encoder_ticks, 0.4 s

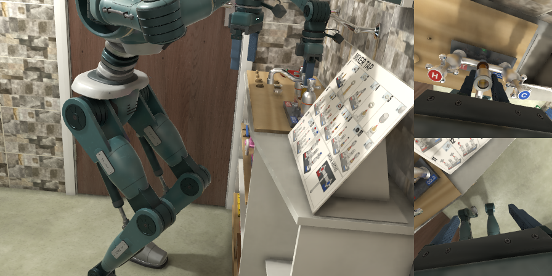R joints 90 36 -71 112 -83 107 -104, 397 -125 968, 0 0 -100, 0 -100 0, 110. L joints 106 33 -114 89 104 -75 76, 511 163 873, 1 0 -100, 40 -91 1, 34. Torso joints 304. Base. Camera 751 -1166 1204, -36 85 -38, 91 41 7
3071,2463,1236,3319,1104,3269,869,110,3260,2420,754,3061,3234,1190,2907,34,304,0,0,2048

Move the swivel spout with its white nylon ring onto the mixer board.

3071,2463,1236,3320,1104,3269,869,110,3317,2449,769,3083,3270,1137,3087,22,304,0,0,2048
